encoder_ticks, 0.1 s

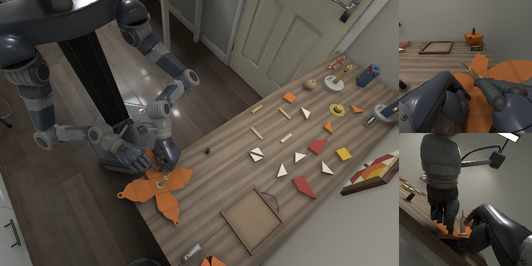R joints 40 26 -73 107 -21 -33 43, 574 -29 49, 75 26 -61, 58 19 79, 24, tips 14 19 124, 15 72 125, 6 44 74, -10 40 66, -21 39 60. L joints 24 56 -65 94 28 -71 82, 587 0 15, 17 -55 -82, -96 -28 -1, 0, tips 21 -44 80, 18 -45 123, 6 -43 75, -10 -40 66, -22 -38 60. Torso joints 405. Base. Camera 839 -81 802, -33 34 -88, 59 80 8
2505,2340,1217,3270,1810,1675,2538,24,14,19,124,15,72,125,6,44,74,-10,40,66,-21,39,60,2321,2684,1307,3117,2362,1243,2984,0,21,-44,80,18,-45,123,6,-43,75,-10,-40,66,-22,-38,60,405,0,0,2048

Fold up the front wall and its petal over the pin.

2511,2331,1211,3282,1805,1671,2534,8,15,24,124,15,72,126,6,44,74,-10,40,66,-21,39,59,2319,2679,1302,3117,2360,1243,2986,0,22,-44,80,17,-49,124,6,-43,75,-10,-40,66,-22,-38,59,405,0,0,2048
